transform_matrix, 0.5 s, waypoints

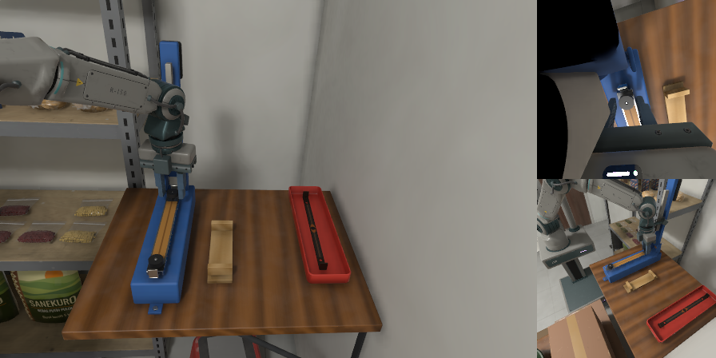R 516 415 89, 1 5 -100, 98 -20 0, 36. Base. Camera 636 -307 575, 12 84 -53, 99 -10 7
matrix: 0.203 0.979 0.008 0.516 0.978 -0.203 0.049 0.415 0.050 -0.002 -0.999 0.089; gripper: 0.036
base: 0.000 0.000 0.000

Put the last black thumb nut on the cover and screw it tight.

matrix: -0.698 0.714 -0.043 0.518 0.714 0.700 0.033 0.416 0.054 -0.008 -0.999 0.090; gripper: 0.033
